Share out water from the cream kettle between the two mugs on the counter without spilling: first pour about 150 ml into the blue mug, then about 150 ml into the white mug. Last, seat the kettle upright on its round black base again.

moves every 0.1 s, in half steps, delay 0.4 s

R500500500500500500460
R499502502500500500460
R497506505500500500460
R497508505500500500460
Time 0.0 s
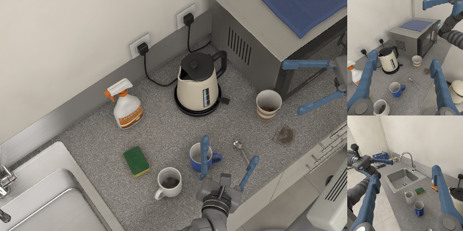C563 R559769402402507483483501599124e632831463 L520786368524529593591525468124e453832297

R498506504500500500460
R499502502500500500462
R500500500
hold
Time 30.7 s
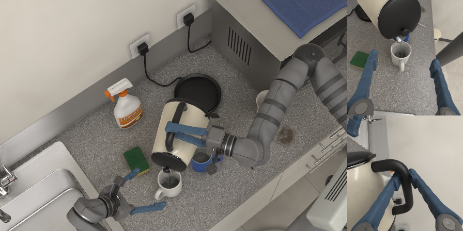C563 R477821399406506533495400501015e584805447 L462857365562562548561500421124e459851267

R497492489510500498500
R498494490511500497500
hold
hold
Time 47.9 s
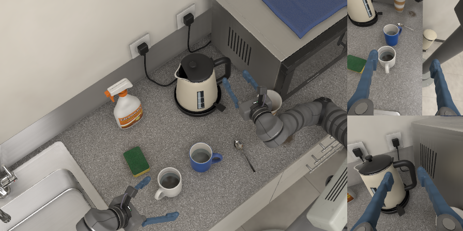C563 R531847458463524590592500539058e610880440 L472846354562562548561500421124e461846256

hold
hold
hold
hold
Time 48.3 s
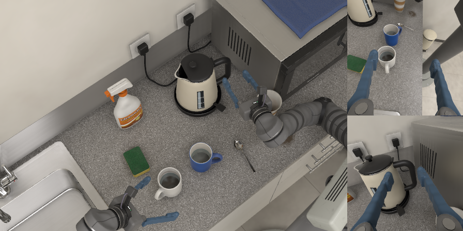C563 R531847458463524590592500539058e610880440 L472846354562562548561500421124e461846256

hold
hold
hold
hold
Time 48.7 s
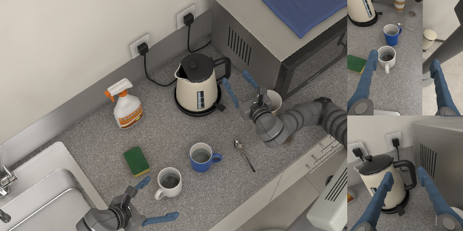C563 R531847458463524590592500539058e610880440 L472846354562562548561500421124e461846256

hold
hold
hold
hold
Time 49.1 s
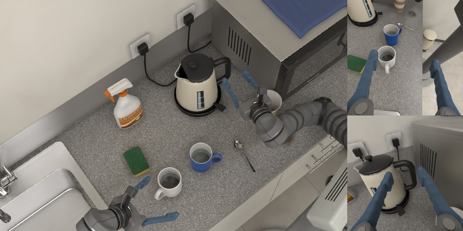C563 R531847458463524590592500539058e610880440 L472846354562562548561500421124e461846256

done
